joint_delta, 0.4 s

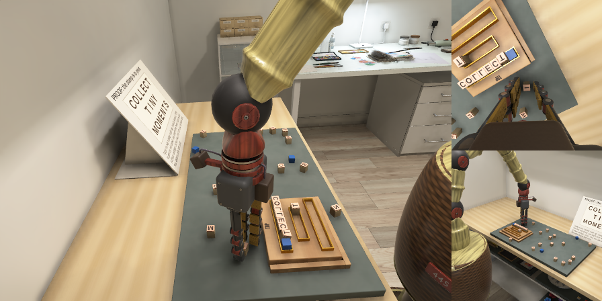R joints 17 17 36 91 0 36 -149, 556 -165 49, 0 0 -100, 75 66 0, 32. Torso joints 172. Camera 703 157 472, -30 -80 -53, -93 38 -5

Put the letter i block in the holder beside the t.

R500500500500500501500468
